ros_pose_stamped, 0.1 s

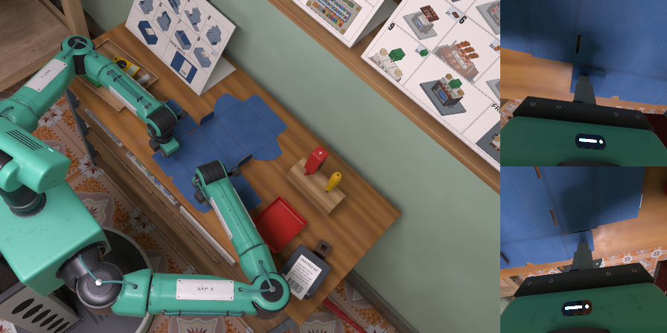R 477 -160 31, -1 1 -100, 0 -100 -1, 0. L 477 68 18, 0 0 -100, -1 -100 0, 0. Base. Camera 79 -548 1446, 37 25 -89, 75 -65 13
right_pose: {position: {x: 0.4765, y: -0.1602, z: 0.0315}, orientation: {x: -1.000, y: 0.001, z: 0.003, w: 0.004}}
right_gripper: {position: 0.0000}
left_pose: {position: {x: 0.4766, y: 0.0682, z: 0.0184}, orientation: {x: 1.000, y: -0.003, z: 0.002, w: 0.001}}
left_gripper: {position: 0.0000}
base: {forward: 0.0000, left: 0.0000, turn_left: 0.000}

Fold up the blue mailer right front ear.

right_pose: {position: {x: 0.4767, y: -0.1922, z: 0.0237}, orientation: {x: -1.000, y: 0.001, z: 0.004, w: 0.002}}
right_gripper: {position: 0.0002}
left_pose: {position: {x: 0.4760, y: 0.0680, z: 0.0138}, orientation: {x: 1.000, y: -0.003, z: 0.001, w: 0.000}}
left_gripper: {position: 0.0002}
base: {forward: 0.0000, left: -0.0001, turn_left: 0.000}
